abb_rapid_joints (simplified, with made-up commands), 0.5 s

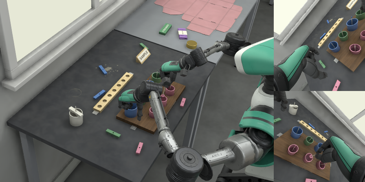R joints 95 38 -71 122 49 -96 74, 517 -56 134, 9 0 -100, 100 -1 9, 0, tips 15 37 125, 17 51 125, 7 44 72, -10 40 64, -21 39 58. L joints 116 62 -93 112 78 -64 35, 561 178 138, 0 0 -100, -94 34 0, 51, tips 15 -1 125, 15 -92 126, 7 -43 74, -10 -41 66, -22 -39 60. Torso joints 156. Base. Camera 88 1191 1191, 31 -70 -65, -89 -46 7
T_ROB_R: MoveAbsJ [94.6,38.4,-70.8,121.7,48.9,-96.2,74.4], v10, fine, tool0;
T_ROB_R: g_MoveTo 0.0;
T_ROB_R: Set_thumb [14.9,37.0,125.2];
T_ROB_R: Set_index [16.8,50.6,125.3];
T_ROB_R: Set_middle [6.6,43.6,71.6];
T_ROB_R: Set_ring [-9.6,40.3,64.0];
T_ROB_R: Set_little [-21.2,39.4,57.9];
T_ROB_L: MoveAbsJ [116.3,61.5,-92.6,112.5,78.3,-64.0,34.9], v10, fine, tool0;
T_ROB_L: g_MoveTo 51.3;
T_ROB_L: Set_thumb [14.8,-1.4,124.6];
T_ROB_L: Set_index [14.8,-92.0,125.7];
T_ROB_L: Set_middle [6.6,-43.4,74.0];
T_ROB_L: Set_ring [-9.9,-40.8,66.1];
T_ROB_L: Set_little [-21.7,-39.1,59.7];
Set_torso [156.2];
Set_base [0.0,0.0,0.0];

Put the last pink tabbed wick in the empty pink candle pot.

T_ROB_R: MoveAbsJ [90.8,38.2,-73.9,118.3,48.4,-92.2,74.1], v100, fine, tool0;
T_ROB_R: Set_thumb [15.4,41.4,124.0];
T_ROB_R: Set_index [16.7,50.9,125.0];
T_ROB_R: Set_middle [6.6,43.6,71.5];
T_ROB_R: Set_ring [-9.6,40.4,63.9];
T_ROB_R: Set_little [-21.4,39.4,57.4];
T_ROB_L: MoveAbsJ [116.2,61.5,-92.7,112.4,78.2,-63.9,34.9], v10, fine, tool0;
T_ROB_L: g_MoveTo 51.6;
T_ROB_L: Set_thumb [14.9,-1.5,124.7];
T_ROB_L: Set_index [14.9,-92.2,125.6];
T_ROB_L: Set_middle [6.6,-43.4,74.2];
T_ROB_L: Set_ring [-9.9,-40.8,66.2];
T_ROB_L: Set_little [-21.4,-39.1,59.8];
Set_base [0.1,0.0,0.0];
